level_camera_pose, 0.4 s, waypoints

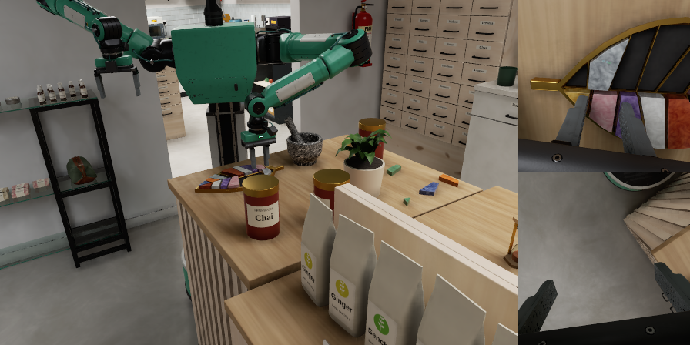R -489 292 1363, 0 100 0, 100 0 2, 110. L -25 546 1287, 0 100 0, -93 0 -37, 36. Base. Camera 581, -2 41 91, 100 5 0
R378573591500600500600500502110 L494637572500600500407500463036 B500500500

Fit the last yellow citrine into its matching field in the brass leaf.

L494633572500600500407500464036
